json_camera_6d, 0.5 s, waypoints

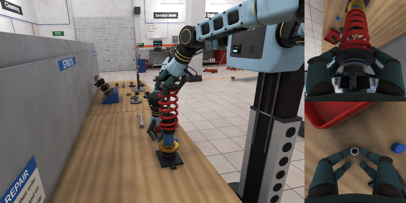R 31 199 956, 4 95 31, 87 12 -47, 21, tips 18 -19 130, 19 18 130, -19 19 130, -19 -18 130. L 64 -55 701, -30 69 65, -75 25 -61, 66, tips 20 38 130, 19 -44 131, -19 -43 131, -19 43 131. Base. Camera 1264, -3 -95 -31
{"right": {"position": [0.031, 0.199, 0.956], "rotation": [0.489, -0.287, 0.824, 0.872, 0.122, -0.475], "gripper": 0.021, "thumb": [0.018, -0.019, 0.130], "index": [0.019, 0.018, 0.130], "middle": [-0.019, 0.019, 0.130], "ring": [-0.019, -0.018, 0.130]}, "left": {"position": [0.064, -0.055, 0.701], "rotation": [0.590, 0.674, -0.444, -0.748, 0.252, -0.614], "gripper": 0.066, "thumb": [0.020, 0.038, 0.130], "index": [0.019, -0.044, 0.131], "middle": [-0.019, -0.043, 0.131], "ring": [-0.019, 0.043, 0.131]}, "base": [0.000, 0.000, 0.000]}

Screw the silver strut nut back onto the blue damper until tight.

{"right": {"position": [0.032, 0.199, 0.957], "rotation": [0.489, -0.287, 0.824, 0.872, 0.124, -0.474], "gripper": 0.000, "thumb": [0.018, 0.009, 0.116], "index": [0.019, -0.022, 0.104], "middle": [-0.019, -0.022, 0.104], "ring": [-0.019, 0.023, 0.104]}, "left": {"position": [0.067, -0.018, 0.713], "rotation": [0.591, 0.674, -0.443, -0.748, 0.251, -0.614], "gripper": 0.051, "thumb": [0.019, 0.001, 0.119], "index": [0.019, 0.017, 0.104], "middle": [-0.019, 0.016, 0.105], "ring": [-0.019, -0.016, 0.105]}, "base": [0.000, 0.000, 0.000]}
